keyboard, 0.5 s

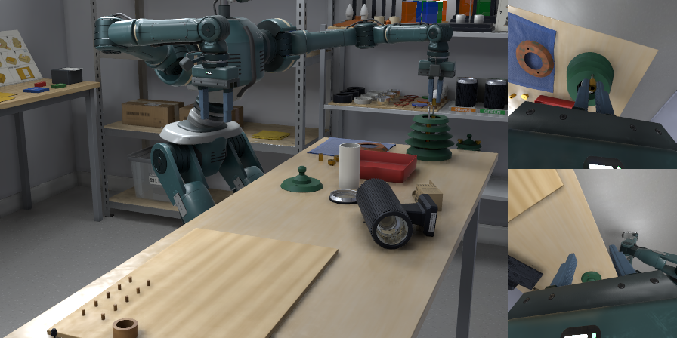R -94 322 1658, 0 100 0, -81 0 59, 61. L 581 377 2211, -2 100 0, 92 2 -40, 13. Base. Camera 1311, 0 27 96, 100 1 0

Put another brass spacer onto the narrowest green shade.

L> a1 f19 l1 x13
